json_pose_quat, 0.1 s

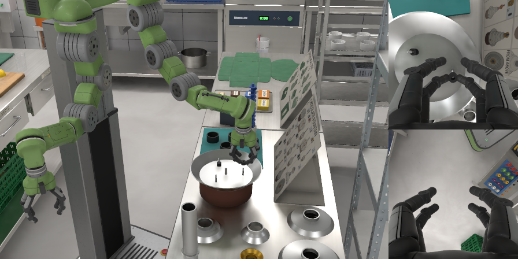R 174 -546 196, 0 0 -100, 53 85 0, 60, tips 18 -38 147, 18 38 147, -18 38 147, -18 -38 147. L 576 83 160, -7 25 -96, 96 27 0, 25, tips 18 20 147, 18 -20 147, -18 -14 145, -18 14 146. Base. Camera 1198 -1354 1149, -44 76 -48, 87 49 -3
{"right": {"position": [0.174, -0.546, 0.196], "rotation": [0.002, -0.275, -0.962, -0.001], "gripper": 0.060, "thumb": [0.018, -0.038, 0.147], "index": [0.018, 0.038, 0.147], "middle": [-0.018, 0.038, 0.147], "ring": [-0.018, -0.038, 0.147]}, "left": {"position": [0.576, 0.083, 0.160], "rotation": [0.105, -0.598, -0.790, -0.081], "gripper": 0.025, "thumb": [0.018, 0.020, 0.147], "index": [0.018, -0.020, 0.147], "middle": [-0.018, -0.014, 0.145], "ring": [-0.018, 0.014, 0.146]}, "base": [0.000, 0.000, 0.000]}

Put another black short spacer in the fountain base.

{"right": {"rotation": [0.002, -0.275, -0.962, 0.000]}, "left": {"position": [0.576, 0.083, 0.158], "thumb": [0.018, 0.021, 0.147], "middle": [-0.018, 0.003, 0.138], "ring": [-0.018, -0.003, 0.138]}}
